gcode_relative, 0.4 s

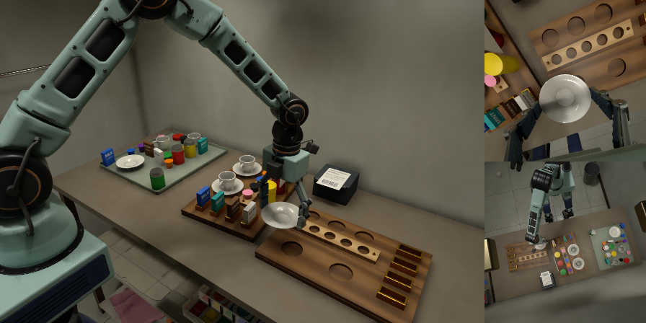R 485 -248 903, 0 0 -100, -14 -99 0, 108. Base. Camera -110 -559 1424, 71 52 -49, 58 -81 -1

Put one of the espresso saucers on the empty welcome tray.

G91 G1 X-1.7 Y-30.4 Z-53.8 A-0.1 B-0.2 C-2.7 S106.3
